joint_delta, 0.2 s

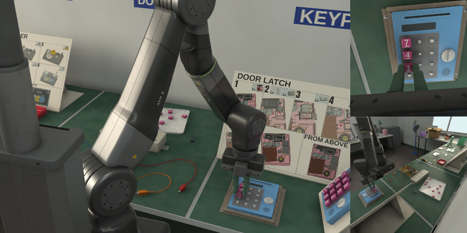R joints 36 38 107 0 35 -32, 339 -284 829, 0 0 -100, -8 -100 0, 16. Torso joints 425. Base. Camera -589 -344 1562, 85 23 -48, 27 -96 1

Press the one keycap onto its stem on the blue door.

R498507502496489508484
